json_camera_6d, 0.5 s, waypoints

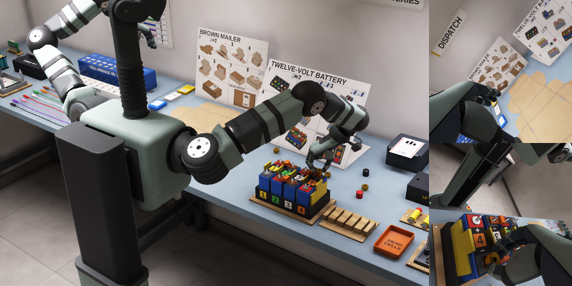R 319 81 1754, 5 87 50, -99 -2 12, 13, tips 11 27 104, 19 53 105, 5 53 105, -8 34 53. L -239 -312 1948, 6 87 50, -63 42 -66, 81, tips 13 10 103, 18 -89 104, 3 -89 105, -11 -90 102. Base. Camera 1087, -6 -87 -50
{"right": {"position": [0.319, 0.081, 1.754], "rotation": [-0.112, 0.501, -0.858, -0.993, -0.017, 0.120], "gripper": 0.013, "thumb": [0.011, 0.027, 0.104], "index": [0.019, 0.053, 0.105], "middle": [0.005, 0.053, 0.105], "ring": [-0.008, 0.034, 0.053]}, "left": {"position": [-0.239, -0.312, 1.948], "rotation": [0.775, 0.276, -0.568, -0.629, 0.416, -0.657], "gripper": 0.081, "thumb": [0.013, 0.010, 0.103], "index": [0.018, -0.089, 0.104], "middle": [0.003, -0.089, 0.105], "ring": [-0.011, -0.090, 0.102]}, "base": [0.000, 0.000, 0.000]}

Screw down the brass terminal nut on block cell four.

{"right": {"position": [0.318, 0.081, 1.752], "rotation": [-0.943, 0.207, -0.261, -0.330, -0.466, 0.821], "gripper": 0.001, "thumb": [0.016, 0.046, 0.097], "index": [0.018, 0.043, 0.101], "middle": [0.004, 0.042, 0.100], "ring": [-0.008, 0.034, 0.050]}, "left": {"position": [-0.239, -0.312, 1.946], "rotation": [0.775, 0.275, -0.568, -0.629, 0.416, -0.656], "gripper": 0.081, "thumb": [0.013, 0.010, 0.103], "index": [0.018, -0.089, 0.104], "middle": [0.003, -0.089, 0.105], "ring": [-0.011, -0.090, 0.102]}, "base": [0.000, 0.000, 0.000]}
